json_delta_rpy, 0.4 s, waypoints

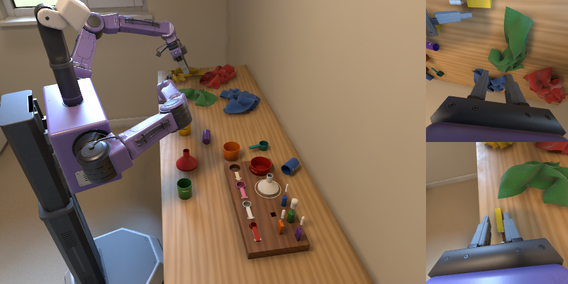R 465 304 61, 22 67 -71, 95 -30 0, 30. L 595 374 178, 30 -30 -91, 45 88 -15, 37. Base. Camera 69 -991 844, 35 71 -61, 90 -45 0

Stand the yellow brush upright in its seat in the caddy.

{"right": {"position": {"x": 2.3, "y": -1.1, "z": -40.9}, "rotation": {"roll": -0.1, "pitch": 0.1, "yaw": -0.9}}, "left": {"position": {"x": 0.0, "y": -0.2, "z": 0.0}}}
